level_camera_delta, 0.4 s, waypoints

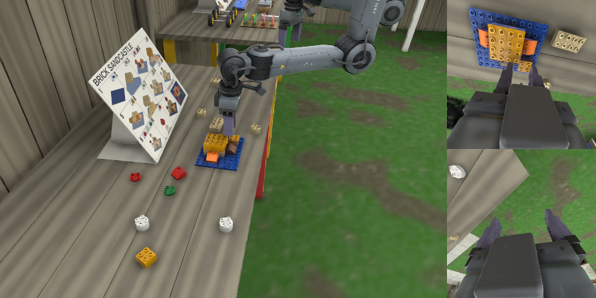R 262 491 1322, 0 100 0, 67 0 75, 94. L 20 589 855, 0 100 0, 20 0 98, 37. Base. Camera 660, 0 62 79, 100 0 0

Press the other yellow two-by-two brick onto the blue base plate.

R499500500 L376466431500500500500
